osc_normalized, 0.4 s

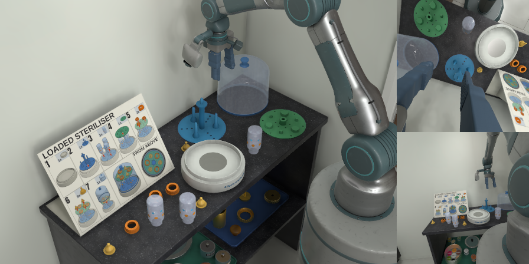R 621 -137 1087, -1 0 -100, 6 100 0, 60. Base. Camera -221 1066 2101, 46 -60 -65, -80 -60 -1

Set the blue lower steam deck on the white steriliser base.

[0.355, 0.085, -0.439, -0.004, -0.001, -0.034, -0.33, 0.000, 0.000, 0.000]
